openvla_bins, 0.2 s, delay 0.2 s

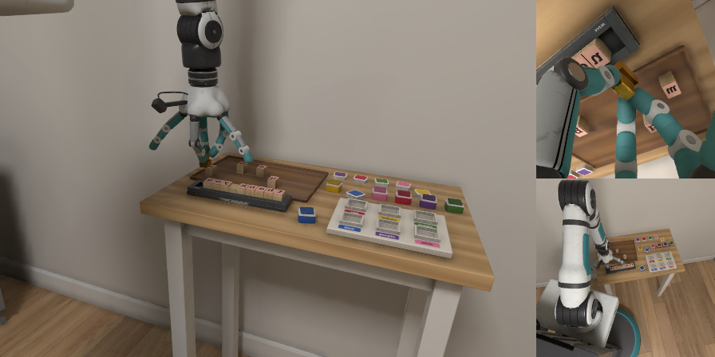R -135 -58 809, -2 91 41, 31 -39 87, 13, tips 0 -21 147, 112 -36 129, 7 9 146, -6 9 146, -112 -36 129. Base. Camera 328, 4 -93 -36

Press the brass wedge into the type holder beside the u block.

127 138 129 128 128 128 0 128 128 128 128 128 128 128 128 128 128 128 128 128 128 128 128 128 128
